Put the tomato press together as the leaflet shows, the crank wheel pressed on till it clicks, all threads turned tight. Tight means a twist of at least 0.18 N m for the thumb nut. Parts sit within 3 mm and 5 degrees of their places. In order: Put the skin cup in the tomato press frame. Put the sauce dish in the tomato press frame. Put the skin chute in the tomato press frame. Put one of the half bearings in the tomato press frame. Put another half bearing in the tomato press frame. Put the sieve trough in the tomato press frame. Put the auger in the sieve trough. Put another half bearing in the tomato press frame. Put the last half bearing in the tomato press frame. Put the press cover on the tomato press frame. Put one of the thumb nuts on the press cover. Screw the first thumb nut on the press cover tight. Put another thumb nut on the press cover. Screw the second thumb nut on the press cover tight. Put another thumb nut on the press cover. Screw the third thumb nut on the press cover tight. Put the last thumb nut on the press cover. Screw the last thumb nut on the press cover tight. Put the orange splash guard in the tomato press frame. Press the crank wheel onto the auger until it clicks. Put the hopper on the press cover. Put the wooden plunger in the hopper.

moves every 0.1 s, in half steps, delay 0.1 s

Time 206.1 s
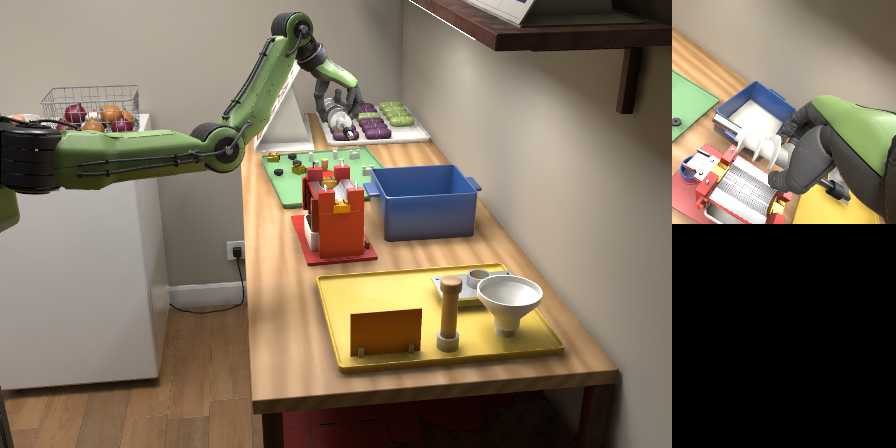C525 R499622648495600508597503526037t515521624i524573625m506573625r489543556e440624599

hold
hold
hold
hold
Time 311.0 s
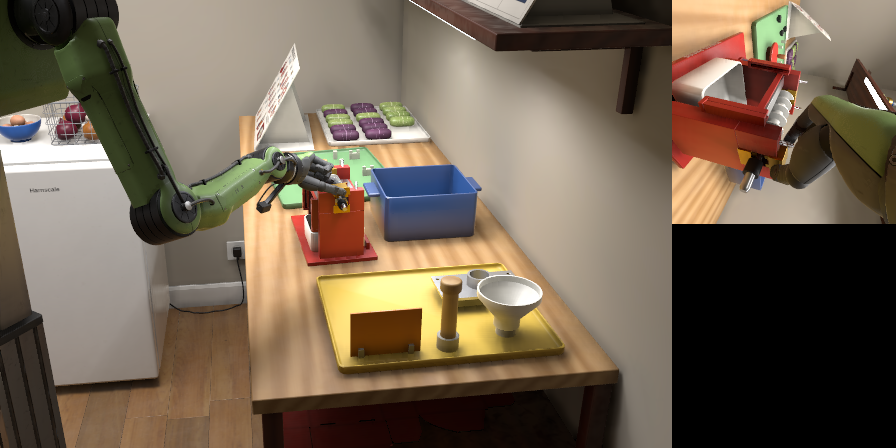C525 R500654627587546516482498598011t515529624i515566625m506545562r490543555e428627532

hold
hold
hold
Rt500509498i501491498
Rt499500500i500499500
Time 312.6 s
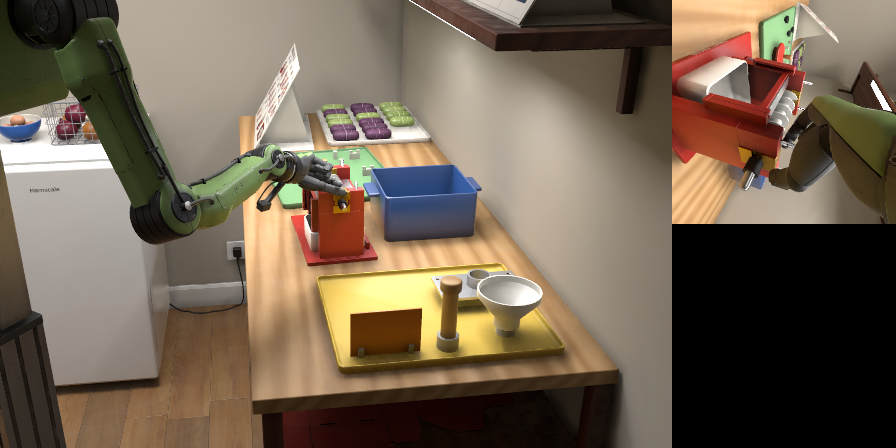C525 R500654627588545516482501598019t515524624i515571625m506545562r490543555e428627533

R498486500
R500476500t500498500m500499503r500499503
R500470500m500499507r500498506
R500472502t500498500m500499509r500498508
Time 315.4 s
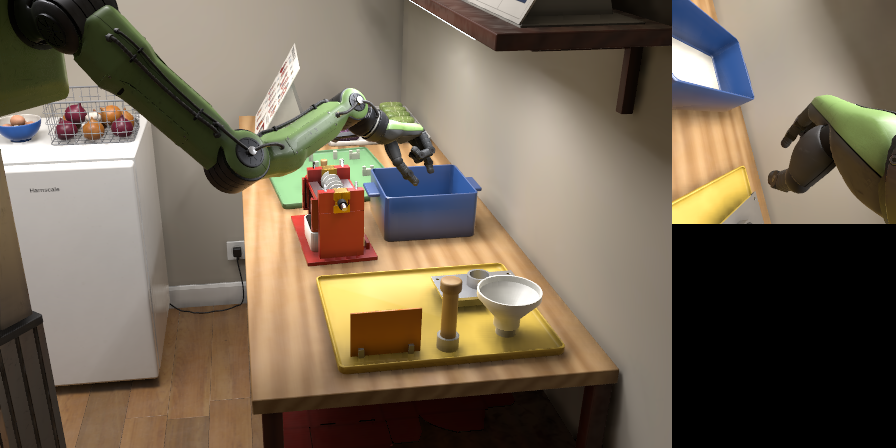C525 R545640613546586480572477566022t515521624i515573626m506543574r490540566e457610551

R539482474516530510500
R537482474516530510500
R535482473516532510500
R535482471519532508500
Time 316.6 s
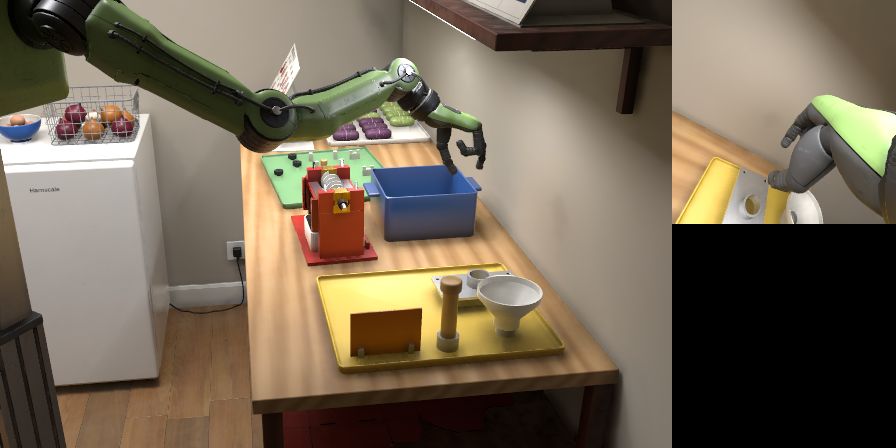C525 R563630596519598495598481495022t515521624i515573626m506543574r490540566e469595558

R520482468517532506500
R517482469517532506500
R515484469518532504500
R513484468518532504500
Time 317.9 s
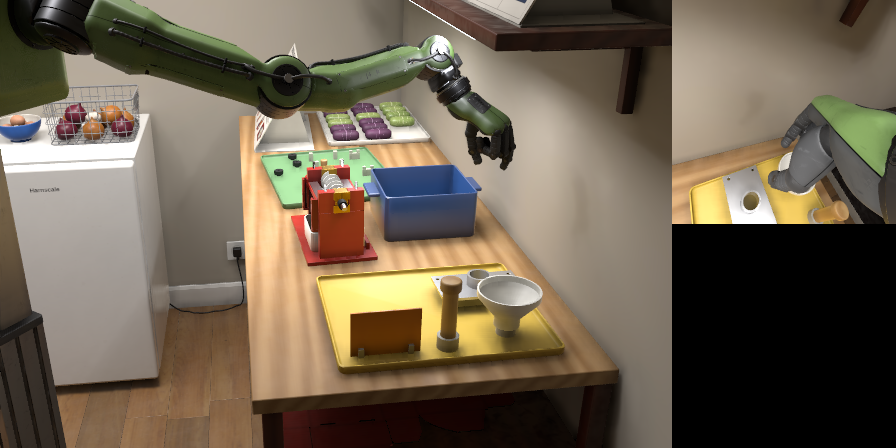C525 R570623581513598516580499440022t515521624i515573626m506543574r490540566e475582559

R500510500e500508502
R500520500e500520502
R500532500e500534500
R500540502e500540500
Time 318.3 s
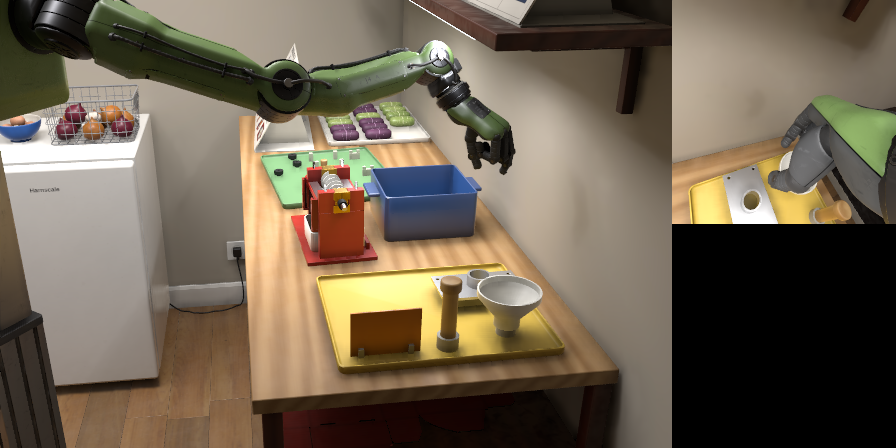C525 R571628581513598516580499440022t515521624i515573626m506543574r490540566e475586559

R500550502e500544502
R500548502e500542502
R498544500e500542500
R500540500e500540500
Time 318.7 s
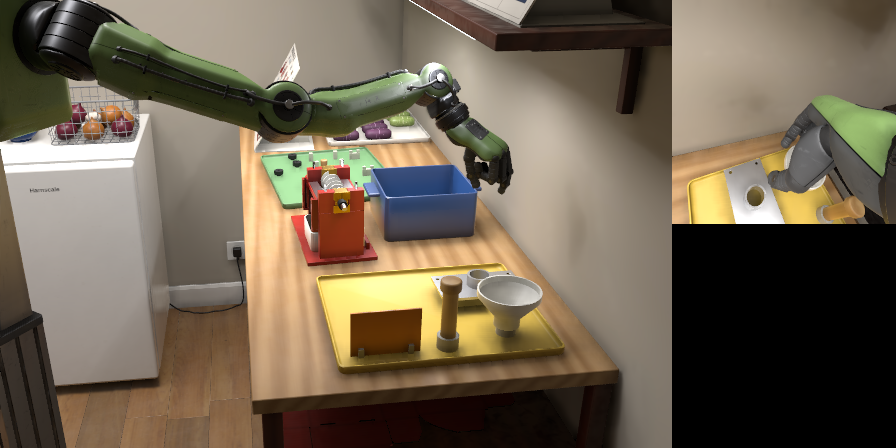C525 R570638581513598516580499440022t515521624i515573626m506543574r490540566e475595560

R500542500e500540500
R500540500e500540500
R500538500e500540500
R500538500e500540500
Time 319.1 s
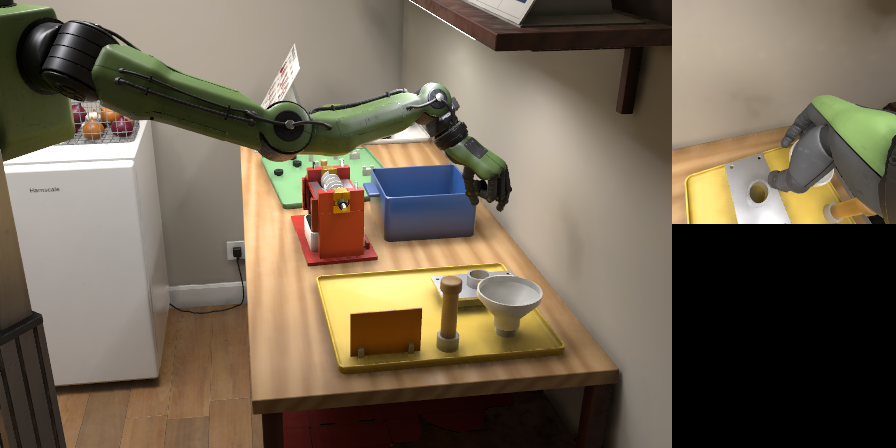C525 R571646581513598516580499440022t515521624i515573626m506543574r490540566e475603560

R500538500e500540500
R498540500e500542500
R498540500e500540500
R500538500e500538500
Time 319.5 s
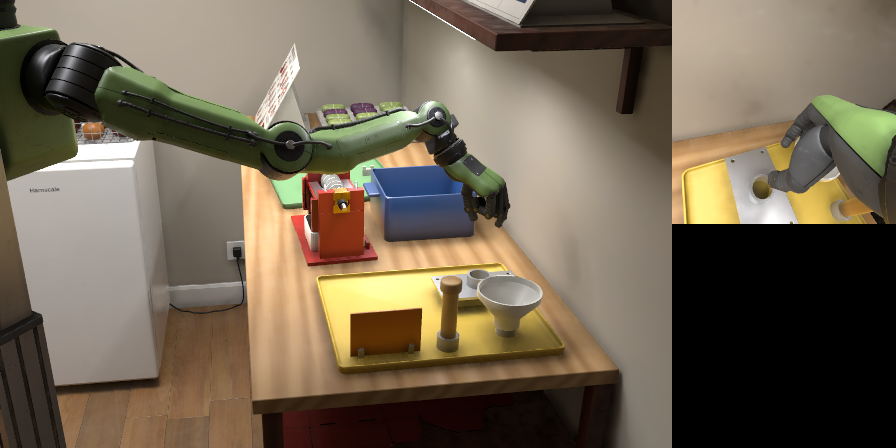C525 R570654581513598516580499440022t515521624i515573626m506543574r490540566e475612559

R500538502e501538502
R500536502e502538500
R500536500e500538500
R500538500e500538500
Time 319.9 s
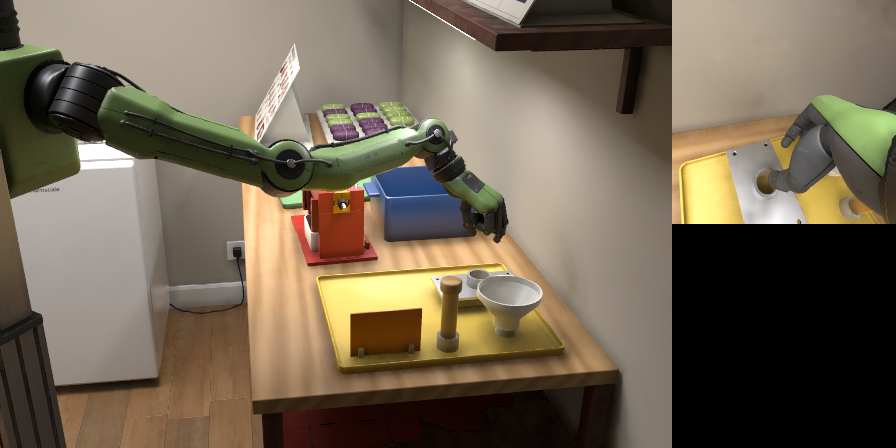C525 R571662581513598516580499440022t515521624i515573626m506543574r490540566e475620560

R500538500e500538500
R500538500e500540500
R500538500e500540500
R500534500e500540500
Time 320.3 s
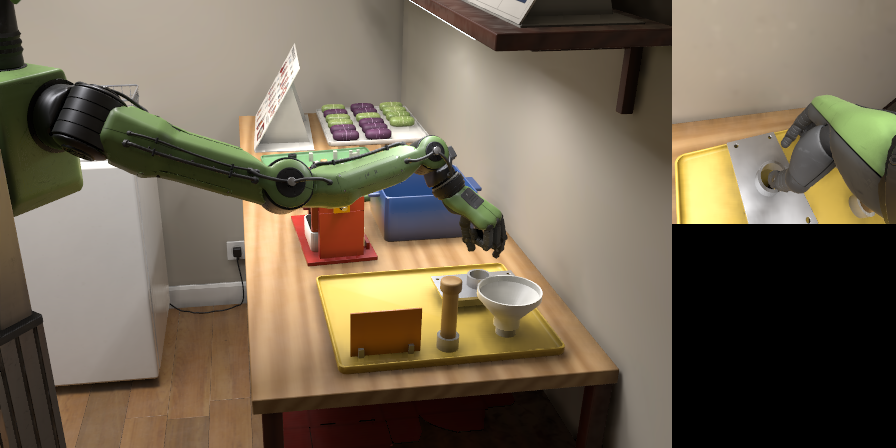C525 R571670581513598516580499440022t515521624i515573626m506543574r490540566e475629560

R498524501e502534500
R498512501e502522500
hold
hold
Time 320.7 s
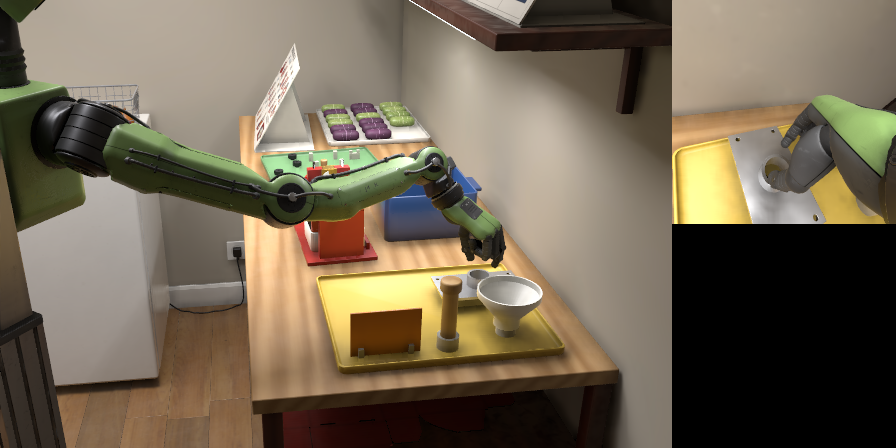C525 R570674581513598516580499440022t515521624i515573626m506543574r490540566e475633559

hold
R500502500
hold
Rt500499500i500501500m500500501
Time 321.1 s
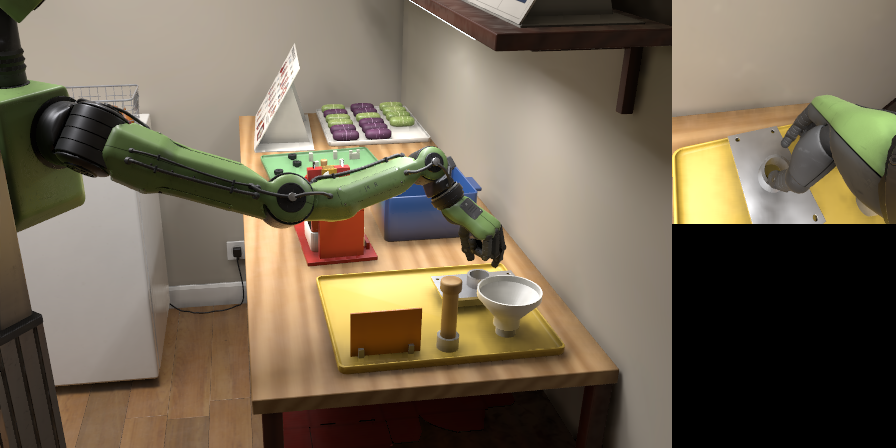C525 R571674581513598516580499440022t515521624i515573626m506543574r490540566e475633559

Rt500492501i501509501m499501511
Rt500480502i504521501m498512533
Rt500472500i504524500m497541548
Rt500474497i506520498m500555539
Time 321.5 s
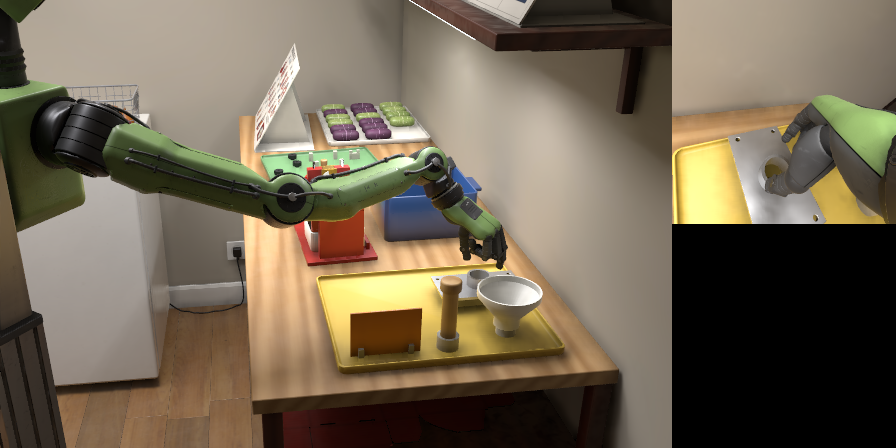C525 R571674581513598516580499440054t515503626i518592627m505554607r490540566e475633559

Ri505514497m502549519
Ri504508498m503529502
Rm501513499
hold
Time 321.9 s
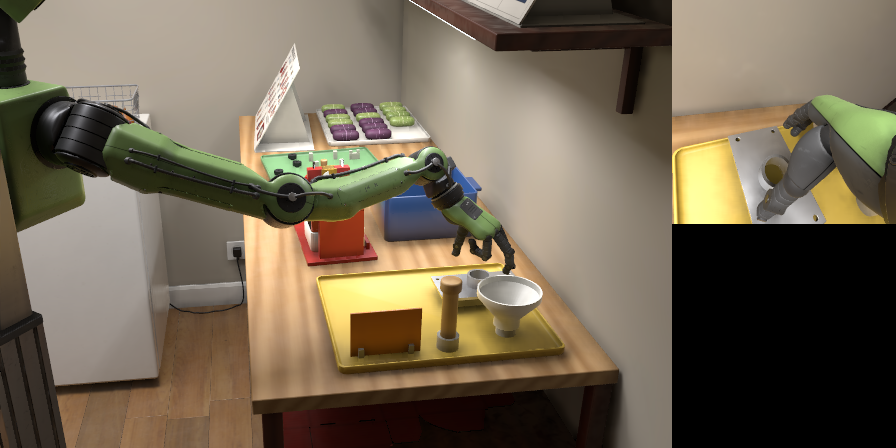C525 R570674581513598516580499440096t515488623i524606624m506605625r490540566e475633559

Rm500502500
Rt500502501i500499500m500499500
Rt500514502i500491501m500490500
Rt500517501i500488501m500488500
Ri500486501m500488500
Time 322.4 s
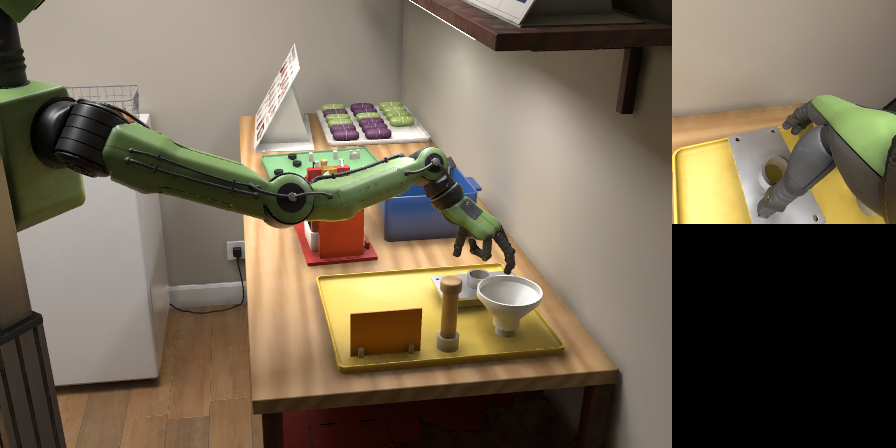C525 R570674581513598516580499440084t515499625i524597625m506598625r490540566e475633559

Rt500505500i500493500
Rt500505500i500495500m500495500
Rt500502500m500496500
Rt500506500i500499500m500499500
Rt501511500i500495500m500495500r500501498
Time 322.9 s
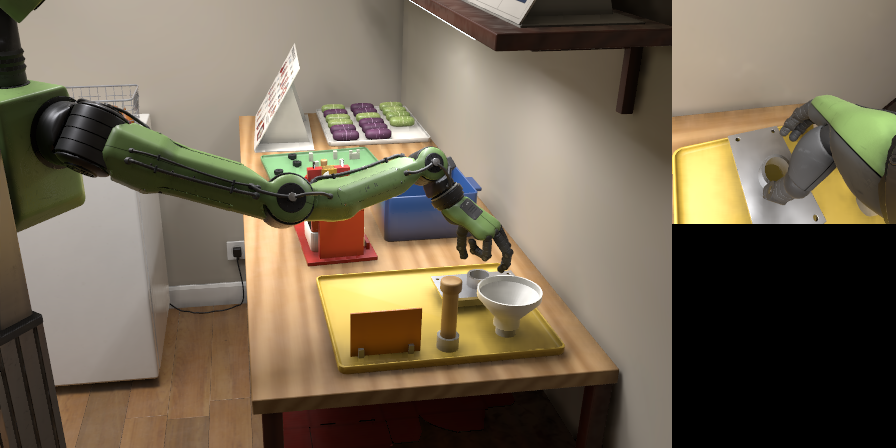C525 R571674581513598516580499440066t515508624i523589626m506590625r490540566e475633559

Rt500503500i500499500m500498500r500500501
Rt500496500i500499500m500498500r500500501
hold
hold
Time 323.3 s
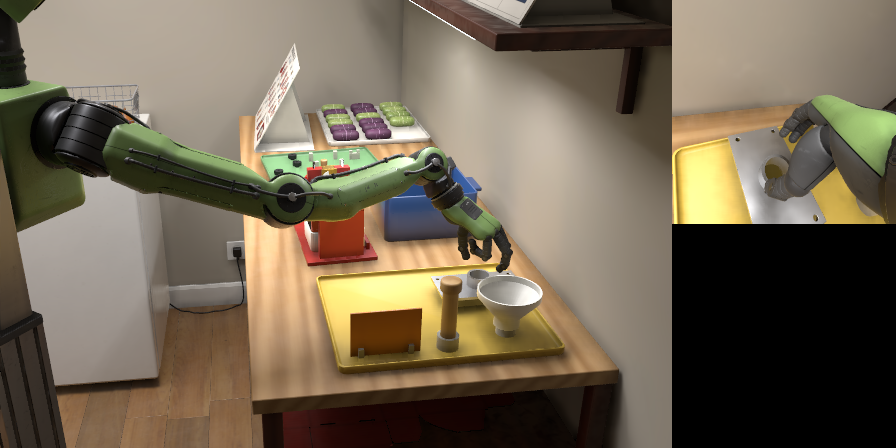C525 R571674581513598516580499440065t515507625i524587626m506587625r490540566e475633559

hold
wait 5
R497508497
R493522496498502501500
R493532496
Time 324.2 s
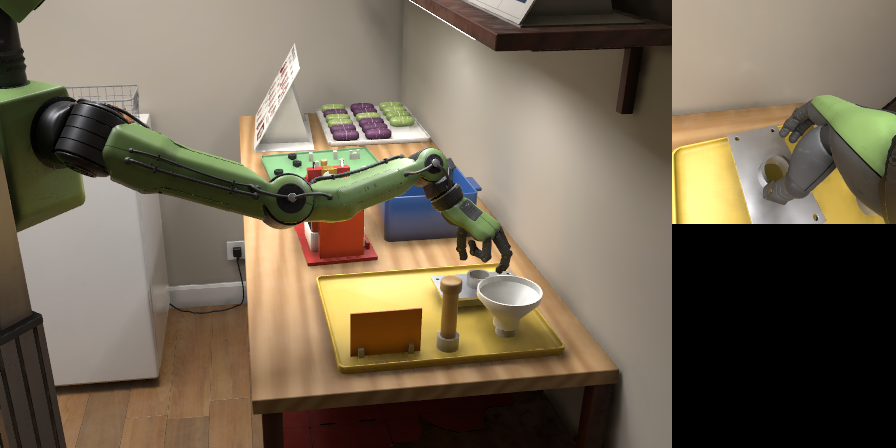C525 R570676580513598515580499439066t515507625i524587626m506587625r490540566e475634559

R494538499
R496536499
R498528500502500500500
R500516498
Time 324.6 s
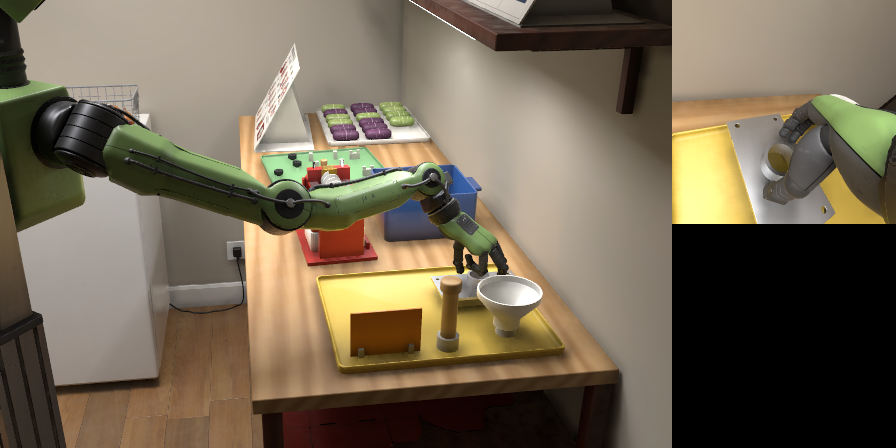C525 R569683580512598515579499439066t515507625i524587626m506587625r490540566e474637559

R500506500
hold
hold
R500500500500500500500m500499500
Rt500504500i500496500m500495500
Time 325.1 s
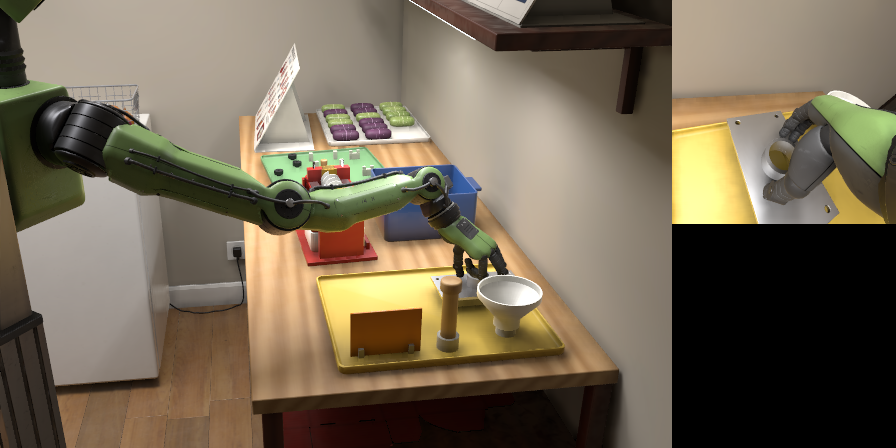C525 R569684580512598515579499439064t515507625i524586626m506586625r490540566e474637559

hold
Rt500504500i500496500m500495500
Rt500504500i500495500m500501500
Rt500504500i500495500
Rt500504500i500495500m500503500
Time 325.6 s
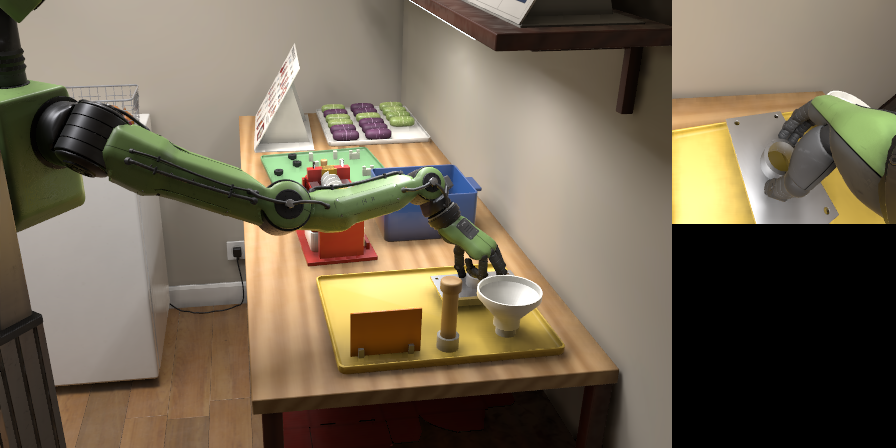C525 R569684580512598515579499439055t515512625i523580626m506584625r490540566e474637559

Rt500504500i500495500
Rt500504500i500495500
Rt500504500i500495500
Rt500504500i500494500
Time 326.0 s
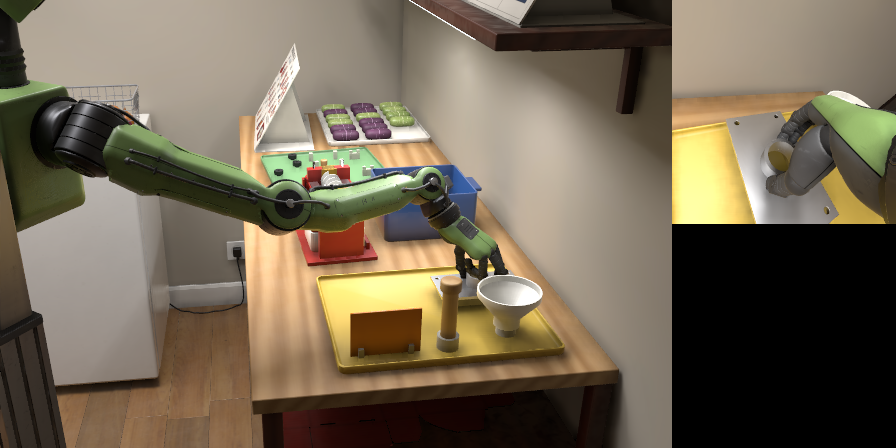C525 R569684580512598515579500439049t515516625i524574626m506585625r490540566e474637559

Rt500505499i500497499m500497500
Rt501516497i499492498m500492499r500500497
Rt502527494i499487497m500487498
Rt503528493i498485497r500500497
R500490500t503527493i498481496m500490498r500500497
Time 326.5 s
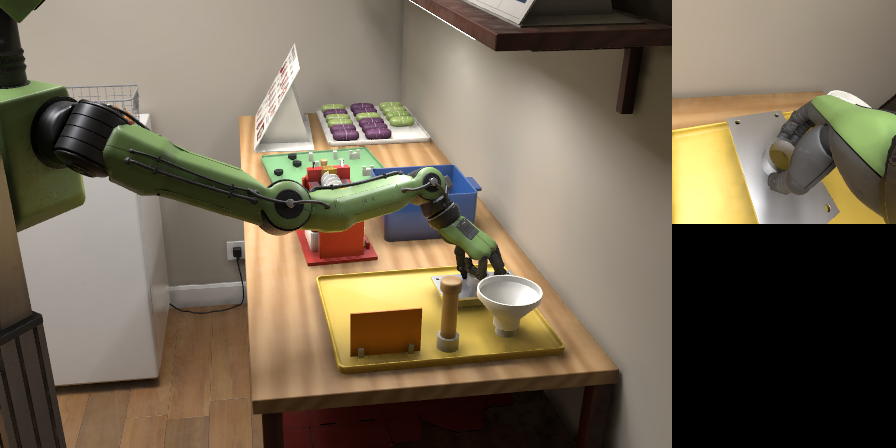C525 R569684580512598515579500439040t514521624i524575625m506577624r490540563e474637559

R500474500t503527492i498479495m500490498r500500497
R502452500499500498500r500500497
R500432502t504527492r500500497
R496416501497500495500
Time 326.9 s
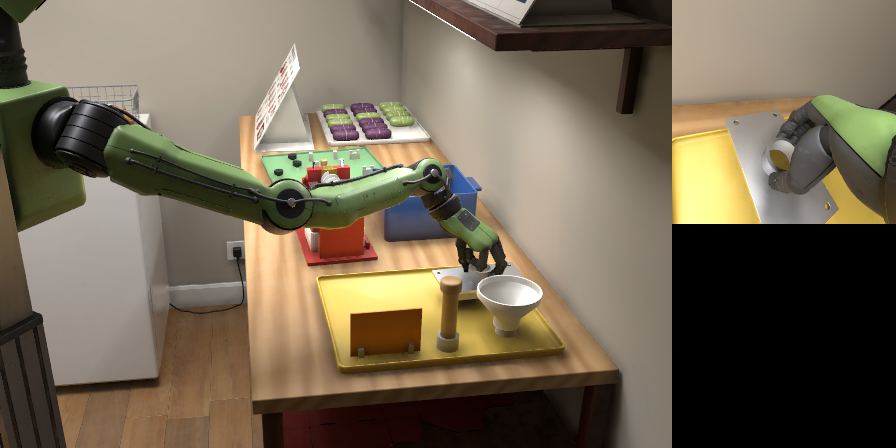C525 R569676580513598514579498439040t514521624i525574626m507576624r490540560e475635558

R491404502496498493500t505527492r500501497
R487398501496498491500
R484396500496498491500
R475396500496498491500i496480495r500501499
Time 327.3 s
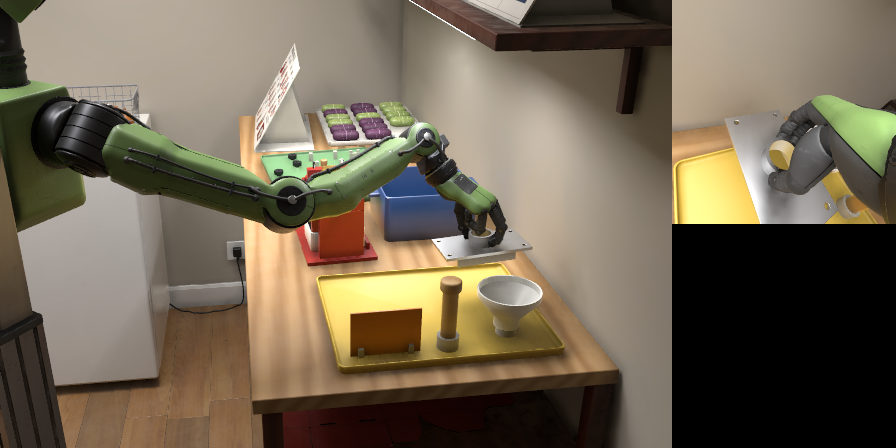C525 R567653580519597511580491440040t514520624i525574626m507575624r490541557e476633555

R467398499494498490500
R462402497494496490500
R456404494494498490500t505528492r500501499
R450408495494498490500
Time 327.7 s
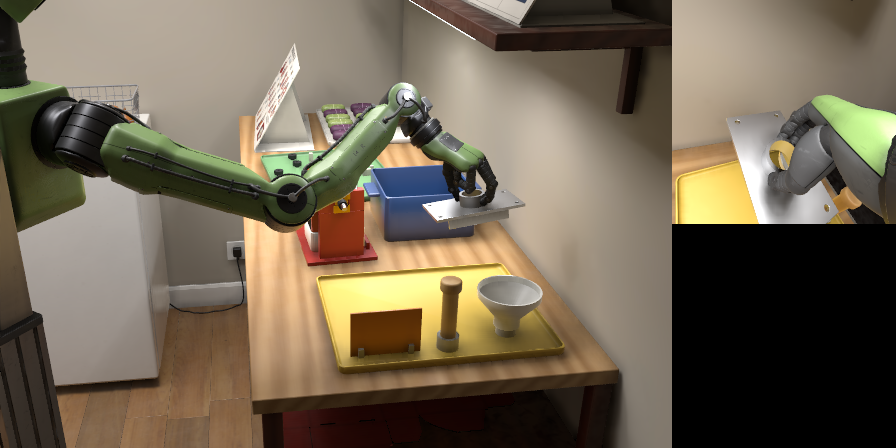C525 R559633579526596508580483442040t515520624i524575626m506575624r490543556e477631550

R444410493494498490500
R442420493494498492500
R445432491494498492500
R461454493
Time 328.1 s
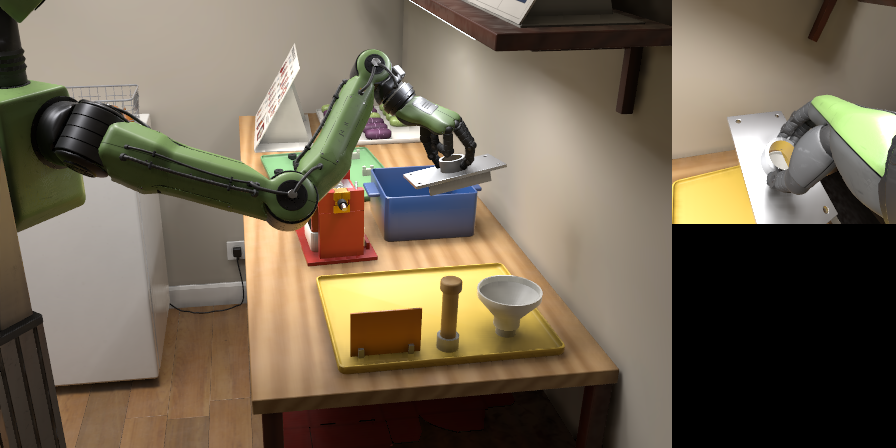C525 R549619578532595505580476444040t516520624i524575626m506575624r490543556e478628546

R482480498499500498500
hold
R500500500
hold
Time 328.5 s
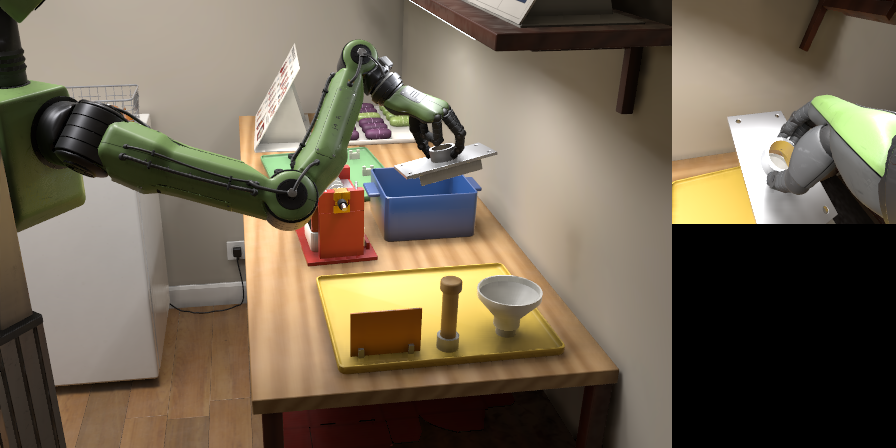C525 R547617578533594504579475445040t516520624i524575626m506575624r490543556e478628546

hold
hold
R496494499
hold
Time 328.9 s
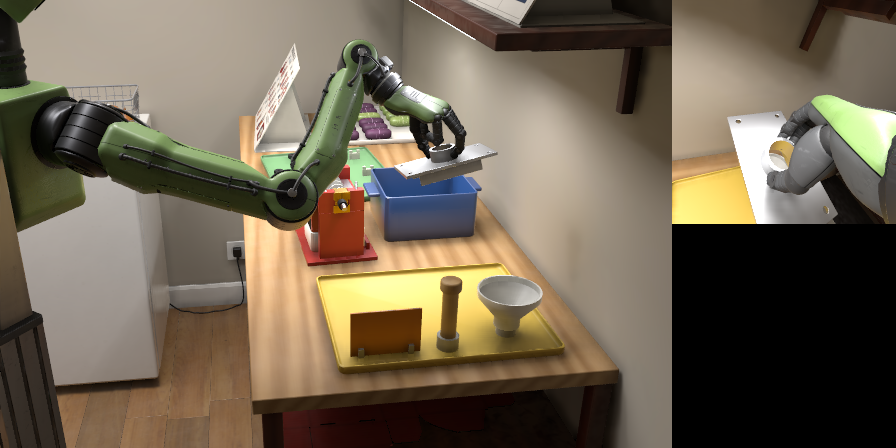C525 R547616578533594504579475445040t516520624i524575626m506575624r490543556e478627546

hold
hold
Rt502528492m500492498 B500500503
B500500510
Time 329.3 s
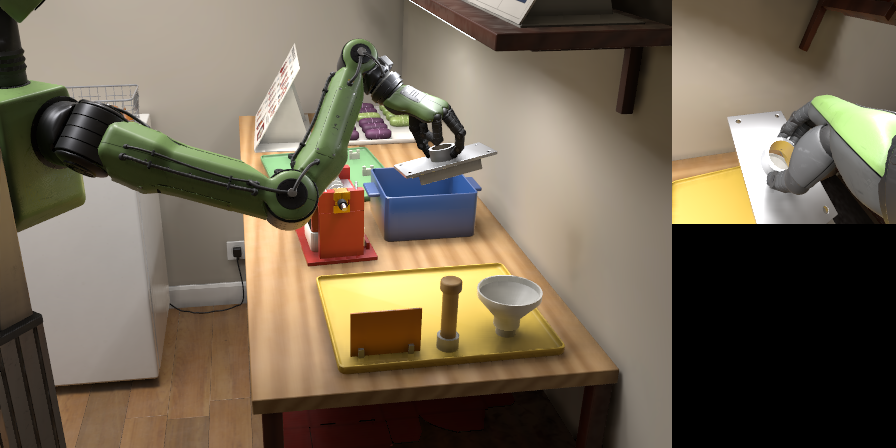C525 R547616578533594504580475445040t516520624i524575626m506575624r490543556e478627546

B500500521
R497496503 B500500532
B500500542
B500500551
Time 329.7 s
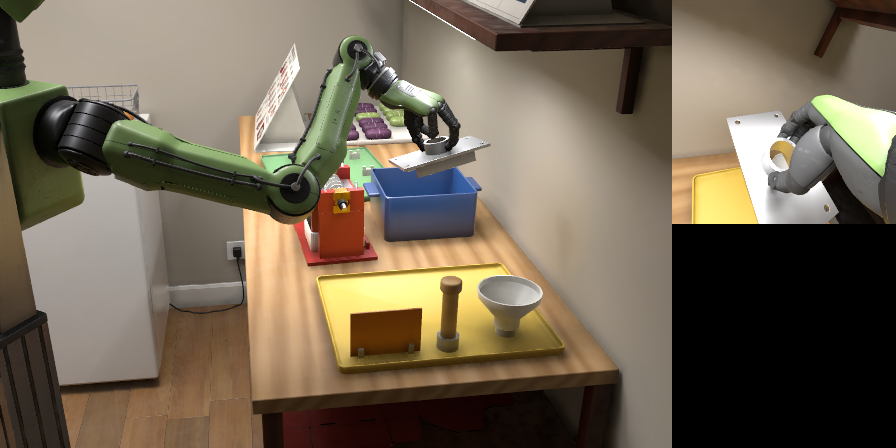C525 R544616594532594507584475452040t515520624i524575626m506575624r490543556e478627557

R497498501 B500500559
B500500566
R495496502 B500500572
R495496502 B500500577
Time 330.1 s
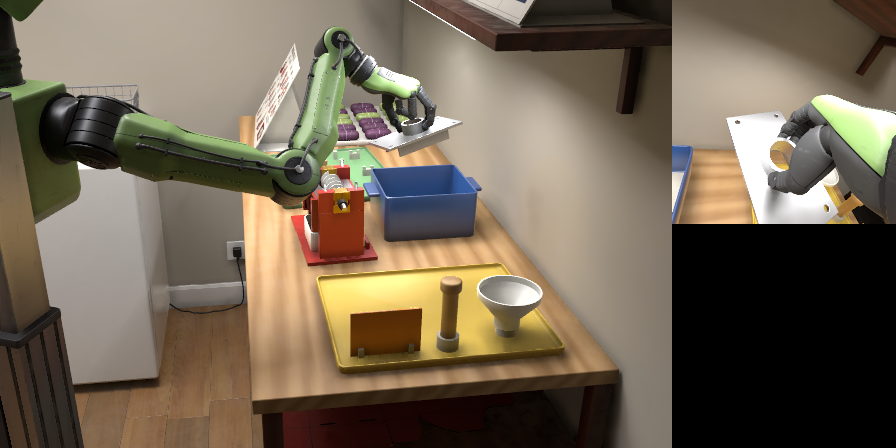C525 R532616635530594514592475471040t515520624i524574626m506575624r490543556e476627581

B500500580
R497496501500500500500 B500500582
B500500583
B500500582
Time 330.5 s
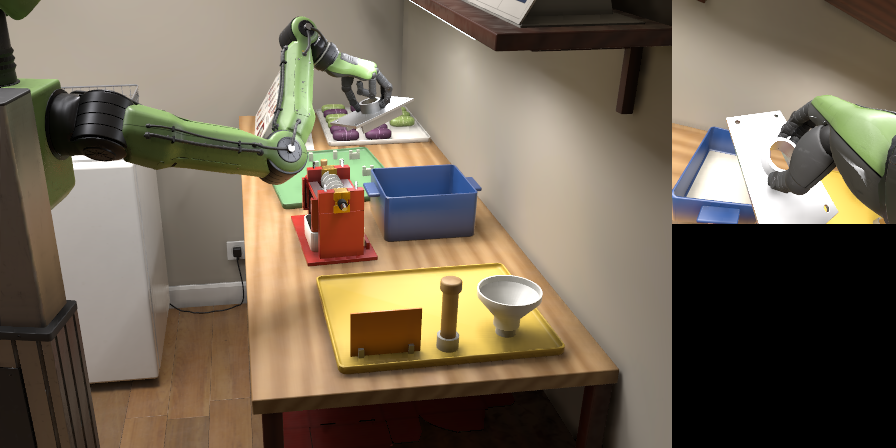C525 R508616676525594521597476494040t515520624i524574626m506575624r490543556e467627610

B500500579
B500500575
B500500570
B500500565
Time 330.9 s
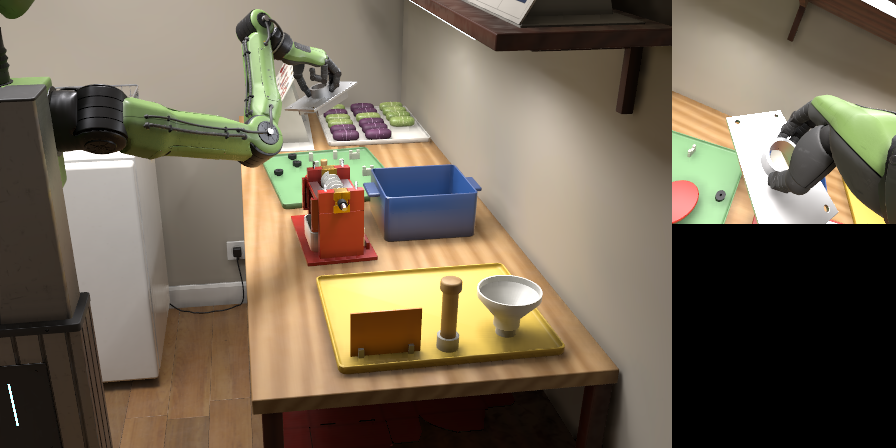C525 R482616704521594525596475513040t515520624i524574626m506575624r490543556e452627634

R501496497 B500500557
B500500549
Rt505528492 B500500539
B500500529
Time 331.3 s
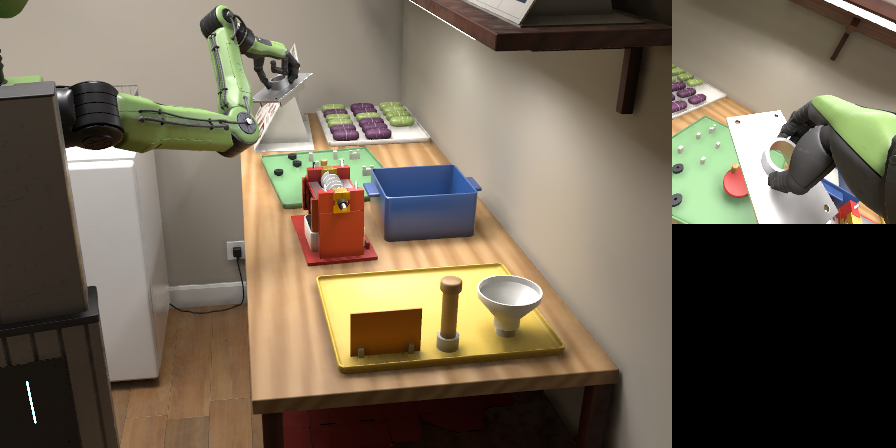C525 R459616722517594528593475527040t515520624i524574626m506575624r490543556e440627648

R500496496 B500500518
B500500508
R503496497 B504500502
R503496497500500500500 B511500500
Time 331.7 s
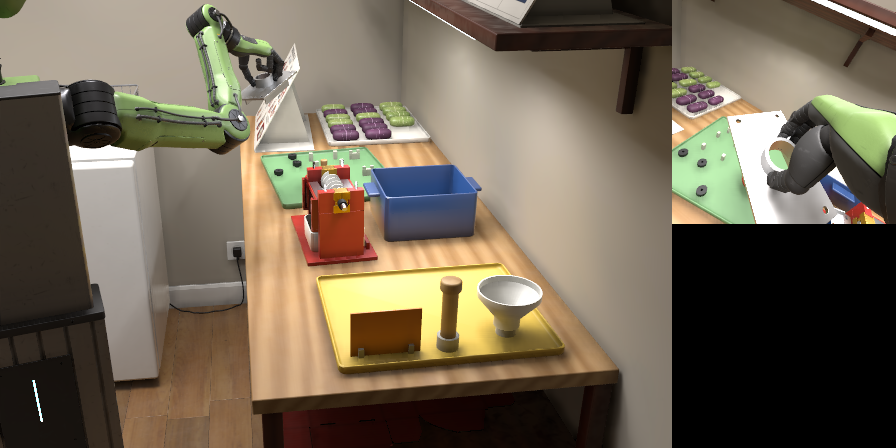C525 R453616725516594529592475530040t516520624i524575626m506575624r490543556e437627651

B520500500
B529500500
R495500504 B538500500
Rt502528492 B545500500
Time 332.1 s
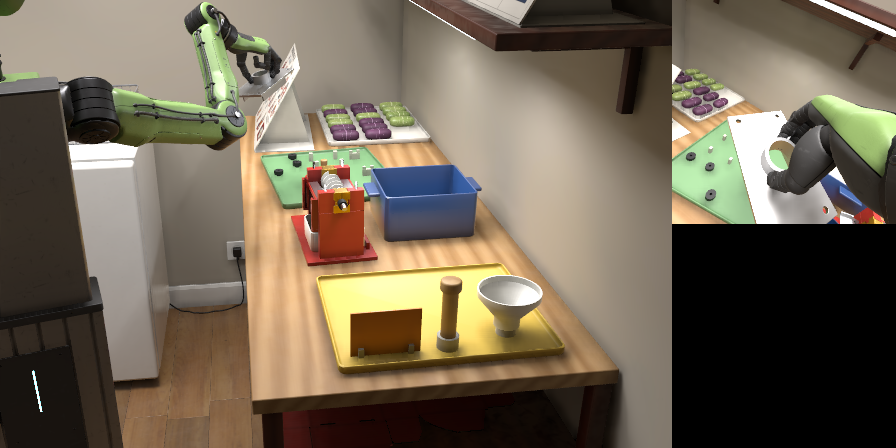C525 R449616736516594529592475530040t516520624i524575626m506575624r490543556e433627662

B551500500
B558500500
B563500501
B567500501
